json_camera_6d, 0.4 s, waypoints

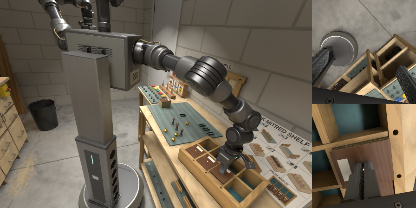R 309 305 659, -9 88 47, -83 19 -52, 3. L -553 -525 1204, -9 88 46, 59 -33 74, 110. Base. Camera 1519, 8 -88 -47
{"right": {"position": [0.309, 0.305, 0.659], "rotation": [0.550, 0.433, -0.714, -0.831, 0.195, -0.522], "gripper": 0.003}, "left": {"position": [-0.553, -0.525, 1.204], "rotation": [-0.804, -0.336, 0.490, 0.588, -0.332, 0.737], "gripper": 0.110}, "base": [0.000, 0.000, 0.000]}

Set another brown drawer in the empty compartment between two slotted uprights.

{"right": {"position": [0.307, 0.319, 0.667], "rotation": [0.543, 0.431, -0.721, -0.836, 0.190, -0.515], "gripper": 0.000}, "left": {"position": [-0.554, -0.525, 1.204], "rotation": [-0.804, -0.336, 0.491, 0.588, -0.332, 0.737], "gripper": 0.110}, "base": [0.000, 0.000, 0.000]}
